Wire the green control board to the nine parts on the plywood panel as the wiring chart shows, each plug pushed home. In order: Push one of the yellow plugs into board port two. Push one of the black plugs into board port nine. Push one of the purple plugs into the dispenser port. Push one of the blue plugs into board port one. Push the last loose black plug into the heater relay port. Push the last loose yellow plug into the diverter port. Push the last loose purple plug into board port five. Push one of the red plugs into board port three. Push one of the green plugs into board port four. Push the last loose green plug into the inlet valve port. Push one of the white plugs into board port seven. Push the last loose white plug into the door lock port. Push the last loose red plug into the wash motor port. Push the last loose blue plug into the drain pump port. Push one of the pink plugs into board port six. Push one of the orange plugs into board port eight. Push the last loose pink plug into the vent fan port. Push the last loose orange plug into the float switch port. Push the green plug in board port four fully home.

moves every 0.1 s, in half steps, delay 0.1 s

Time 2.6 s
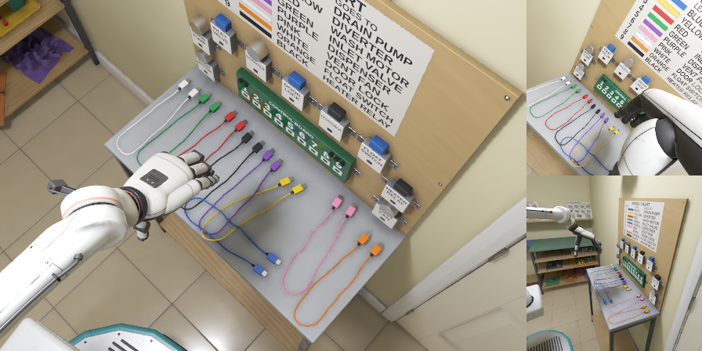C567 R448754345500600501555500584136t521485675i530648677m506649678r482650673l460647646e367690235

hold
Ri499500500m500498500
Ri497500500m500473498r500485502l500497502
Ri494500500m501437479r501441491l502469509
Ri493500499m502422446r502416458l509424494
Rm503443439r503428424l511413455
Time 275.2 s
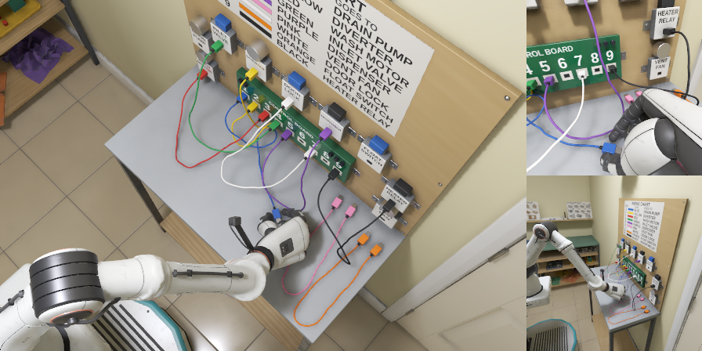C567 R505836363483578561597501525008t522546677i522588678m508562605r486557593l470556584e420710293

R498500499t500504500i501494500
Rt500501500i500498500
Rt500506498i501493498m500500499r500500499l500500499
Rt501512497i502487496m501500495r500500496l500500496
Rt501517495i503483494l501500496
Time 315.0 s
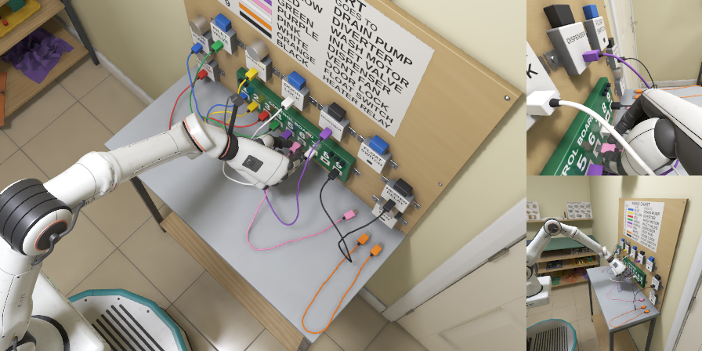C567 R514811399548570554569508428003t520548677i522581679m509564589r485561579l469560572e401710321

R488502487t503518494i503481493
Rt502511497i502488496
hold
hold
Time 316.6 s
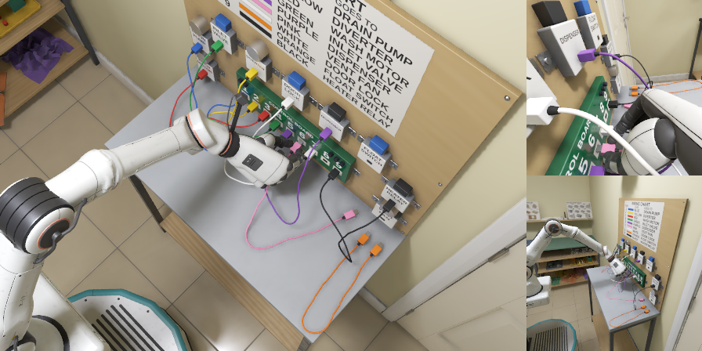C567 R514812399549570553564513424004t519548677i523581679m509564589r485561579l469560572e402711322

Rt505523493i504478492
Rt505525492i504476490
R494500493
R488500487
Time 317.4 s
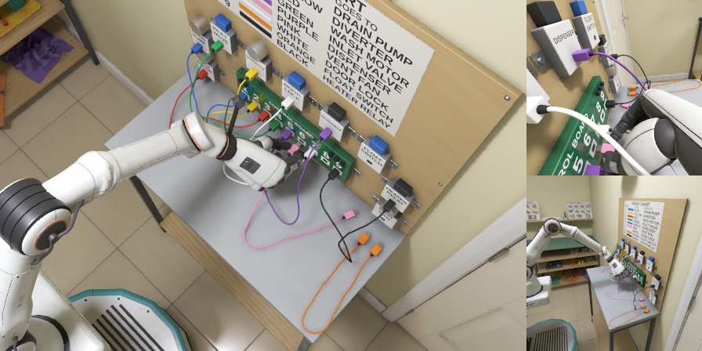C567 R513812398549569553564513424003t519548676i523581678m509564589r485561579l469560572e401710321

Ri502489497
hold
R499498497
hold
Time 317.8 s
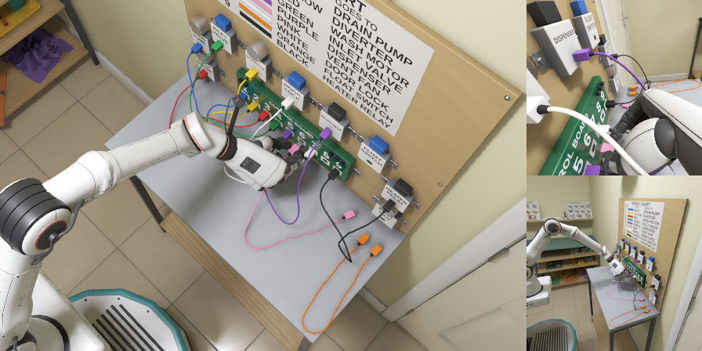C567 R513812398549569553564513424004t521548677i523582679m509564589r485561579l469560572e401710321

hold
R501494498492496504500
R500492500485492507500
R502494501488494504500t501513496i502486495
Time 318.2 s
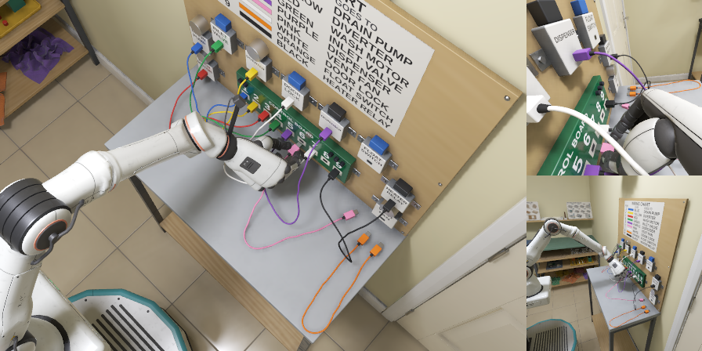C567 R513812398548571552565512425004t521548677i523582679m509564589r485561579l469560572e401710321

R504498501t501512497i502487496
R505500504
R508498507
hold
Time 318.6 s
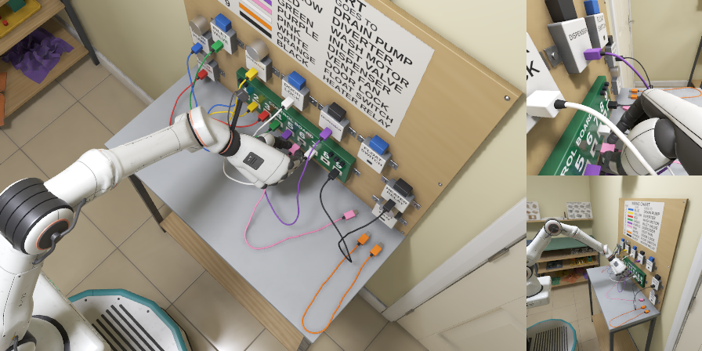C567 R514812398545575549566509426004t520547677i523581679m509564589r485561579l469560572e402711322

Rt503514496i502487495
R501498503t504516495i502484494
Rt504518494i502482493
R500498500t504522493i503479492
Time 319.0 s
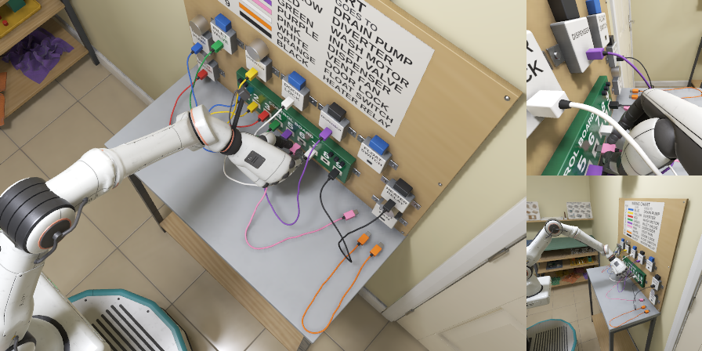C567 R514812399545575549566509426004t519548677i523581678m509564589r485561579l469560572e402711322

R496500494t505524492i504477491
R493500491t505525492i505476491
R494496493504502501500t504522493i503479492
R498492499506504502500t503515496i501486495
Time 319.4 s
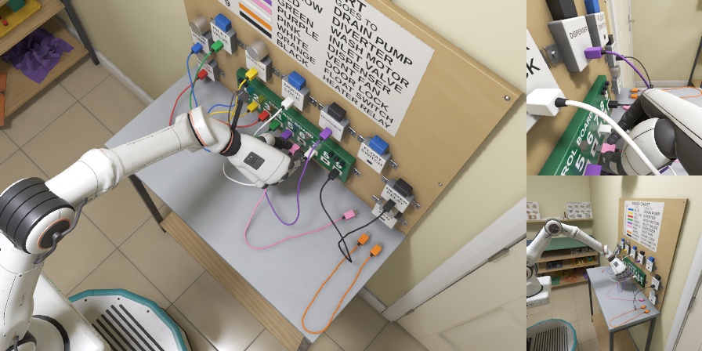C567 R514812398545575549566509426003t519548676i524581678m509564589r485561579l469560572e402711322

R505494504t504512497i500489496
R508496507t504512497
R507498505499500502500
Rt503514496i502487496
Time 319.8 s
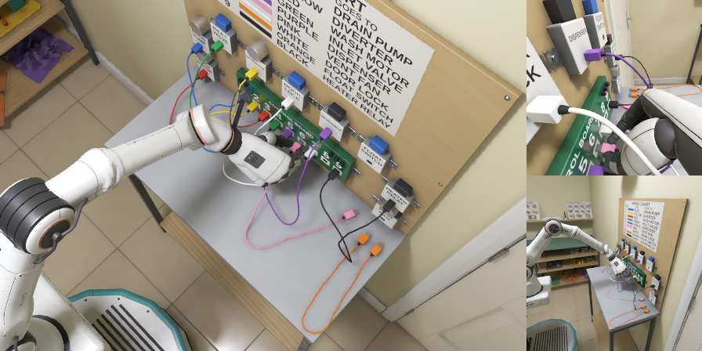C567 R514811399545574550565512425004t520548677i523581678m509564589r485561579l469560572e402711322

Rt504516496i502485495
Rt504518495i502482494
Rt504522493i503479492
R505496504499504504500t505524492i504477491
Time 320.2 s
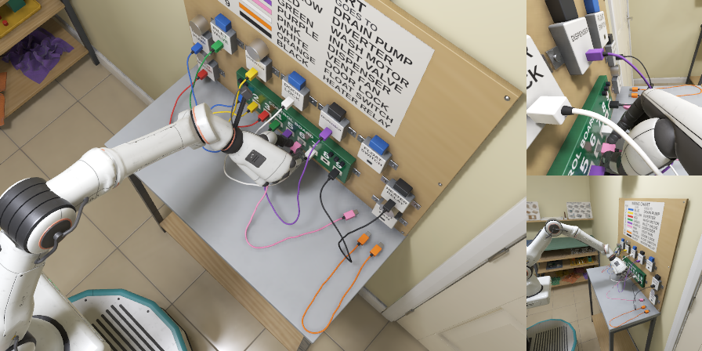C567 R514811399544574550565512425003t519548677i523581678m509564589r485561579l469560572e403711322

R510494508498506510500t505525492i504476491
R507496509499504508500
R504500506500502504500
R504500506503506503500
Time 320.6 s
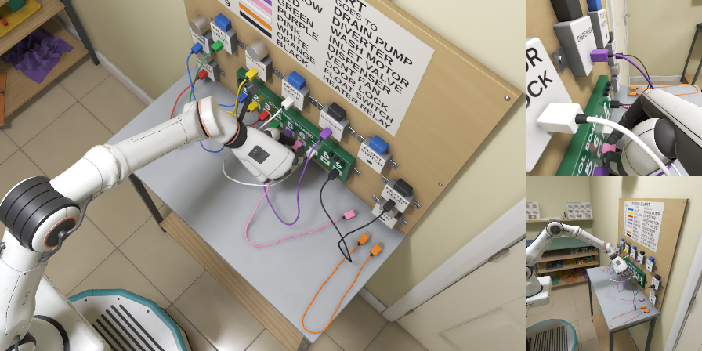C567 R515811401542577548562514423003t518549676i522581679m509564589r485561579l469560572e404713324

R505500508505508504500
R506502513505510504500
R508502514505510504500
R509502516503506503500t509523492
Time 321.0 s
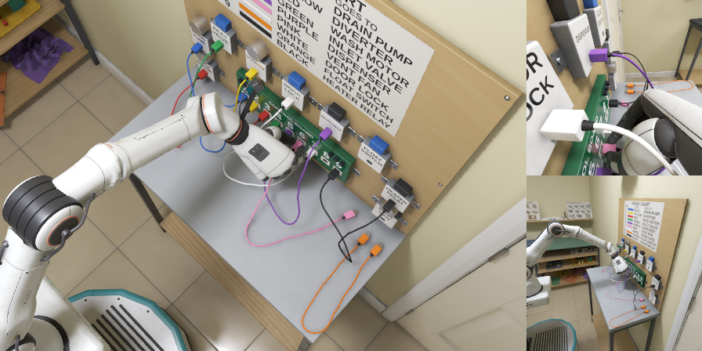C567 R516810401543577547557517420002t516549676i522581679m509564589r485561579l469560572e405715325

R508504518502504501500t508523492i505475490
hold
hold
hold
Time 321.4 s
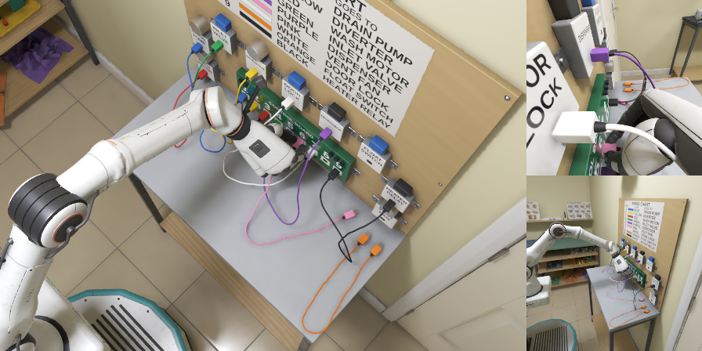C567 R516810402543577546554519418001t516551675i525582679m509564589r485561579l469560572e406717327

R500502500t505516495i501480493
R496500494t502505499i500493498
R496500494t499500500i500501500
R497498497t500499500i501501500
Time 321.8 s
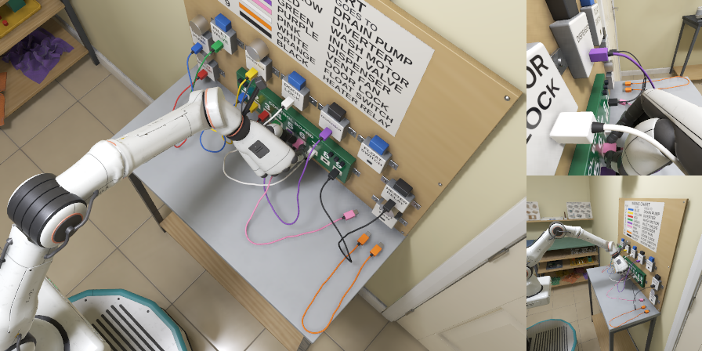C567 R516810402544577547554519418003t516550676i524583679m509564589r485561579l469560572e405716326

R497496497t500499500i500502500
R496492494t500498500i500502500
R487484484t501494500i499507499m500499502r500499502l500499502
R476478472499500497500t503489500i498510499m500500503l500500504
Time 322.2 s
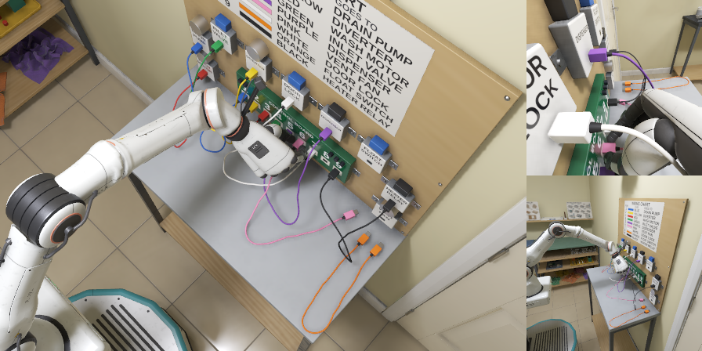C567 R515810401543577547554519418005t516548676i525585679m509564589r485561579l469560572e404714324

R463476456500494489500t504491501i497507499m500498510r500497509l501498505
R451478443501488481500t503497501i497502500m500500508r500498506l502497508
R445480437501486475500m500499505l501498505
R445484437504486472500t501502500m500500503r501498505l500500504
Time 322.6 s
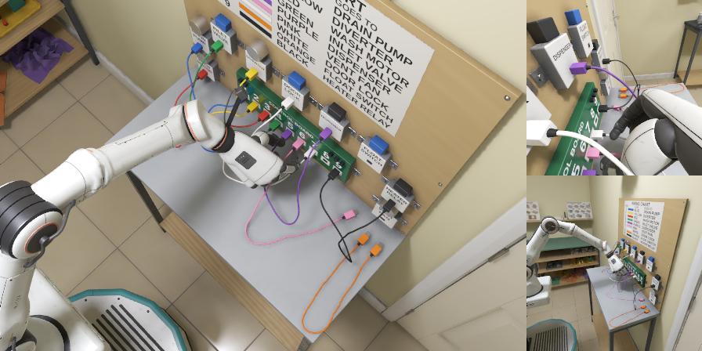C567 R508805393547573549559515421018t520538677i522594678m509562597r486558587l469558578e397706317

R444484426505488474500m500500503l500500502
R446478416506488479500t501501500m499501505r500499504l501500502
R452474405505490487500m499500503r500501502
R461472398501494496500m500500503r500501502l501499501
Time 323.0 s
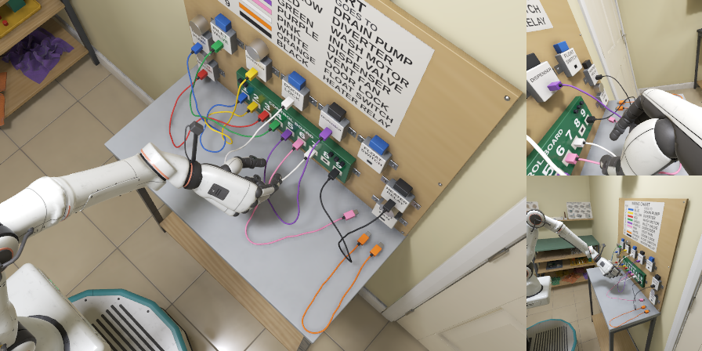C567 R497800378555561556569504428016t521540677i521593678m509562601r486556591l469557582e386695304

R474476392500496500500m500500503r500501502l500499501
R491484392500496500500m500500503l500499501
R519498396l500499501
R543512401
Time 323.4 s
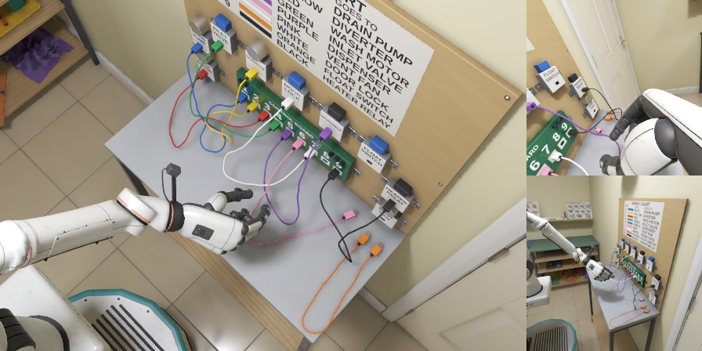C567 R491796355554559560573504431015t521541677i521593678m509562604r486557594l470556584e375690287

R558524408499500502500i500499500
R564526413m499500500
R566526414i501500500
R570528415
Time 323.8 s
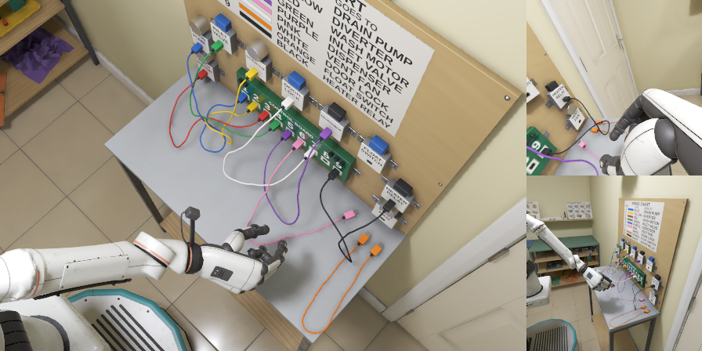C567 R504801332552560561574505432015t521541677i522592679m509562605r486557594l470555584e381690284

R574532423
R578538427
R583544437
R585548449
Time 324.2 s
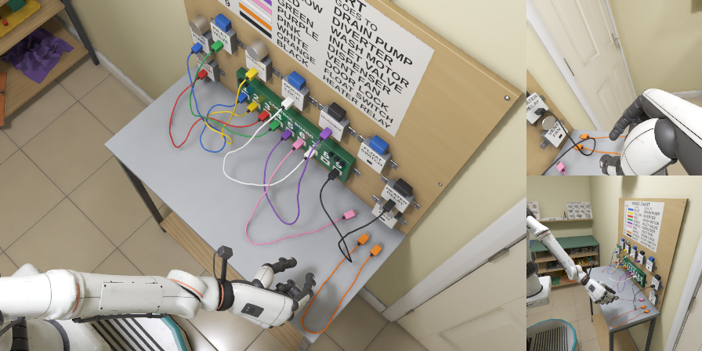C567 R518808318552560561574505433015t521541677i523592678m508562605r486557594l470555584e392693284

R590552454m499500500
R589552463
R592552477
R595550492m499500500
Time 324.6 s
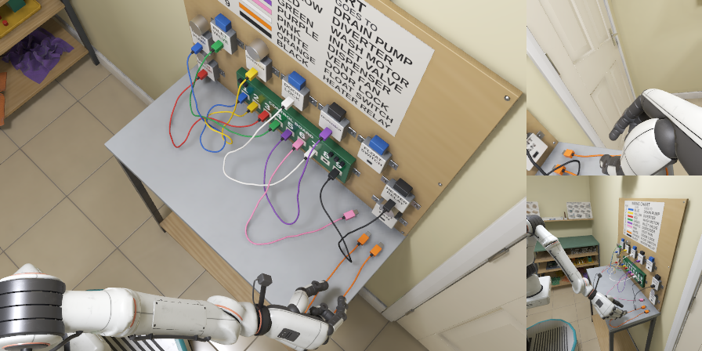C567 R537819307552560561574505432015t521541677i523592678m508562605r486557594l470555584e412703282

R592540522i501500500
R588528550m499500500
R578518572496504499500m498500500
R566514582493502502500i501500500
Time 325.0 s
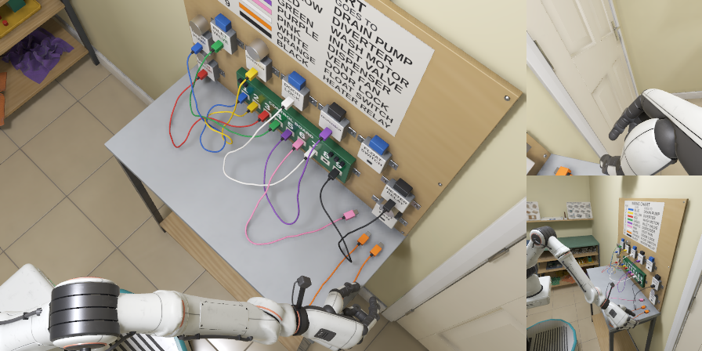C567 R557829311552560561574505432015t521541677i524592679m507562605r486557594l470555584e428716284

R534508581492502505500i501500500
R501498573489502507500
R480494571489502507500m499499500
R462494567491500507500
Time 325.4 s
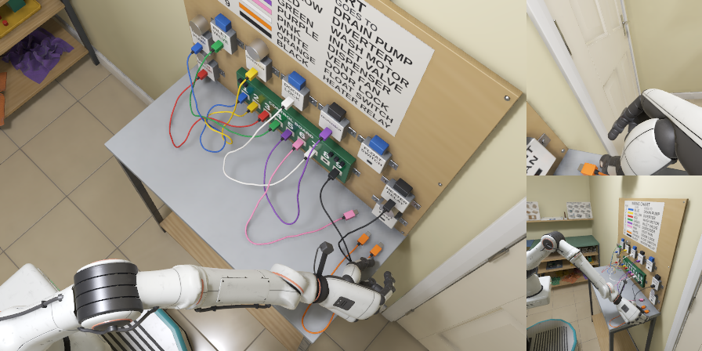C567 R565832327549566557573504432015t521541677i525591679m505562606r486557594l470555584e432723293

R452496561493500506500
R453494551i498501500m501500500
R461498541
R482496521
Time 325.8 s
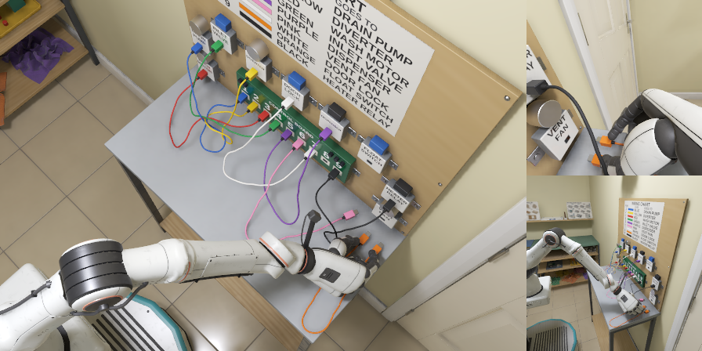C567 R556831340547570553572504431014t521541677i525591678m505562606r486557594l470555584e427719300

R493498506i498501500m501500500
hold
Ri499500500
Ri499500500
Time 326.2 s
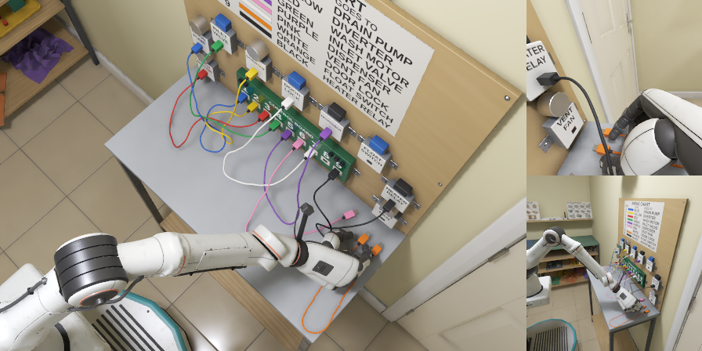C567 R553831343547570553572504431015t521541677i523592678m507562606r486557594l470555584e426718301

R506502507498500499500
R516510514499502497500i498500500m501500500
R514516514
R507516509
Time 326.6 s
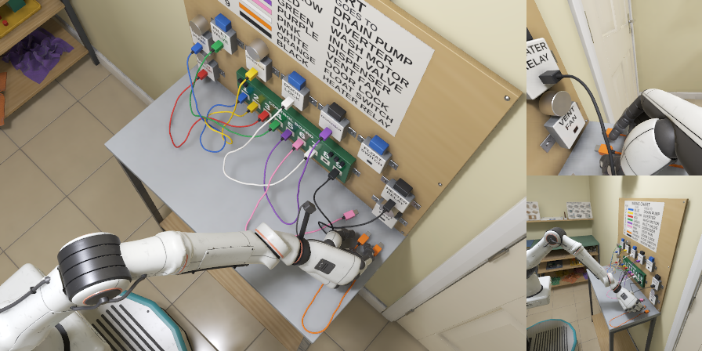C567 R556833345548570553572503431015t521541677i522593679m508562606r486557594l470555584e428722303

R501514503
R497514501
R498510499
hold
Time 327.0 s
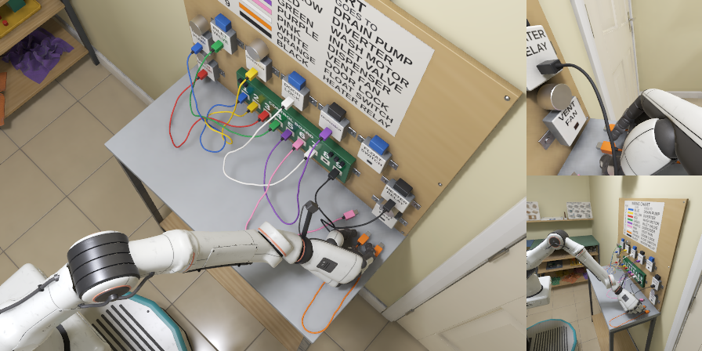C567 R556836346548570553572503431015t521541677i522592679m508562606r486557594l470555584e429723304

Ri499500499
hold
Rt500502500i499498500
Rt500505500i500497500
R498502499t500505500
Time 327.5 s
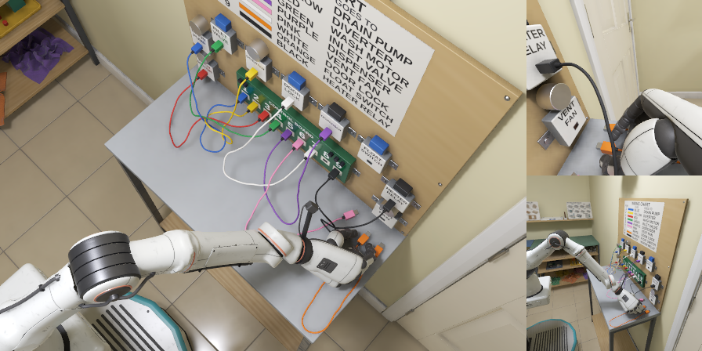C567 R557836346548570553572503430014t522541677i522592678m508562606r486557594l470555584e429724304

Rt500505500i500495500
R498500499t500505500
R498500499i500496500
Rt499505500i500494500
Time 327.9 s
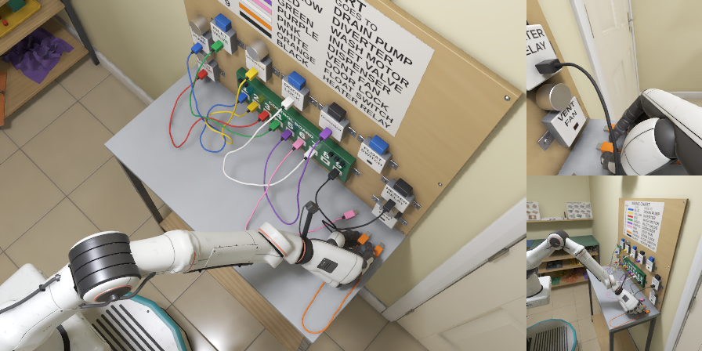C567 R557836345548570553572503431006t522547677i522588678m508561606r486557594l470555584e429724304

Rt499502500
Rt500505498i501494498m500500499r500500499
Rt501513496i502488496m501500496r500500496l501501497
Rt501519494i503483494m501499495l501501496
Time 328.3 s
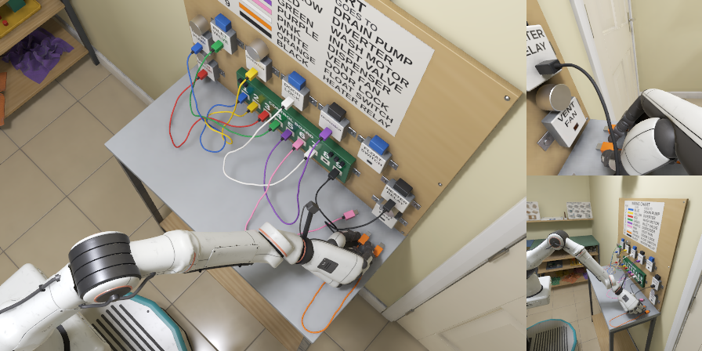C567 R557836345548570553572503431003t522549677i522585679m508562606r486557594l470555584e429724304

Ri503482495m500500495r500500496
R492484493t501521494i503480494m500500495r500500496l501501496
R484466481m500500495r500500496
R468464454t501519494i502482493m500500496r500500496l501501497
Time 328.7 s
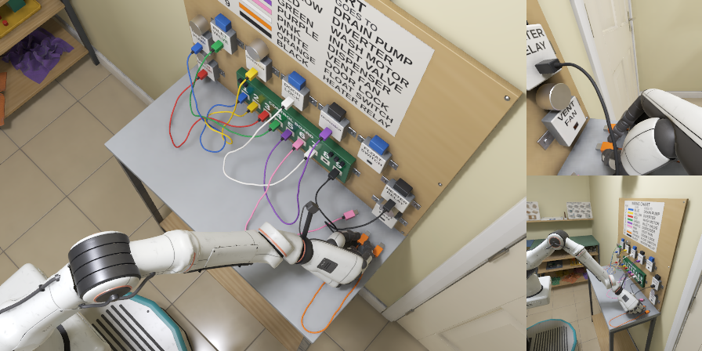C567 R556836345548570553572503431001t521551677i523584679m509562600r486557589l470556580e429723303

R452482429t501517495i502483494m500500496r500501496l500501497
R436490419500500500500t502519494i503481493m500500496r499501496l500501497
R425486421t502521493i503479493m500500496r499501496l500501497
R416478434500502500500m500500496r499501497l500501497
